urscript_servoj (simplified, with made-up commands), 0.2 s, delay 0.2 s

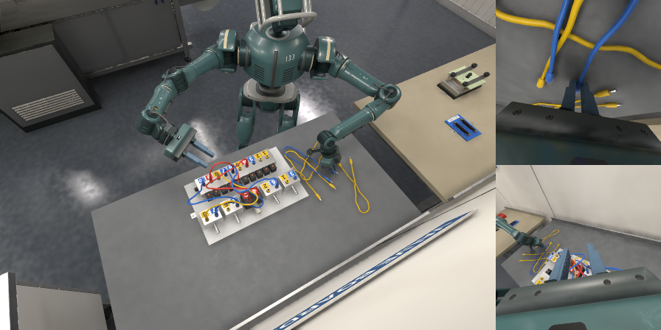R joints 98 33 -70 41 -46 78 -61, 659 -193 1265, 29 87 -41, 95 -32 0, 32. L joints 88 55 -110 112 -119 86 -51, 443 324 902, 17 39 -91, -92 39 0, 11. Torso joints 429. Base. Camera 1060 -34 1955, -50 -4 -87, -10 100 1
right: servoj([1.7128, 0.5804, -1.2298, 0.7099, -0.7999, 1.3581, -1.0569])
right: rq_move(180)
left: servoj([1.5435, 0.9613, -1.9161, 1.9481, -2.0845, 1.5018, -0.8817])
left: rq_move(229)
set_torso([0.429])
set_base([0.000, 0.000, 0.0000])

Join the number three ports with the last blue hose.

right: servoj([1.7128, 0.5799, -1.2298, 0.7089, -0.7999, 1.3584, -1.0573])
left: servoj([1.6301, 0.9921, -1.7912, 1.9425, -1.8374, 1.6102, -0.8203])
left: rq_move(254)
